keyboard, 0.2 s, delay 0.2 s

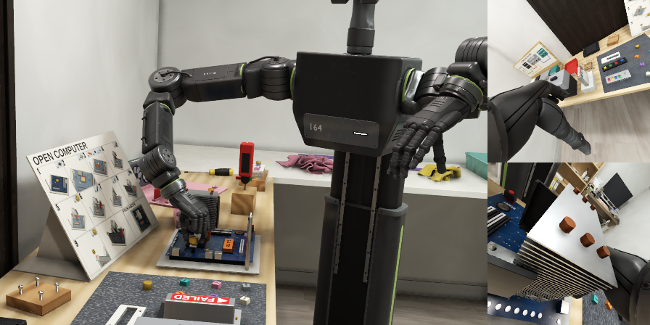R -92 451 1257, 0 100 -1, 95 0 -30, 14, tips 13 21 105, 13 58 105, 5 37 62, -8 34 55, -18 34 50. L 283 162 829, 0 100 0, 90 0 44, 81, tips 13 10 103, 18 -89 104, 3 -90 105, -11 -90 102, -24 -88 86. Base. Camera 513, 1 20 98, 100 -6 0

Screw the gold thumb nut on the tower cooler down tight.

R> x12 thumb 0 5 -1 index 2 -5 -1
